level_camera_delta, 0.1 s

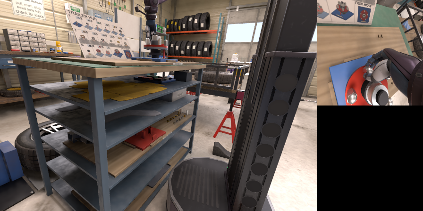R -68 -91 960, 1 93 -37, -3 37 93, 18, tips 11 23 104, 20 53 105, 5 54 104, -8 35 48, -18 34 43. Base. Camera 891, 2 30 95, 100 -5 0

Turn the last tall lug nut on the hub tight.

R501500500500499499505t502497500i500504500m500504500r500500501l500500501 B500500500
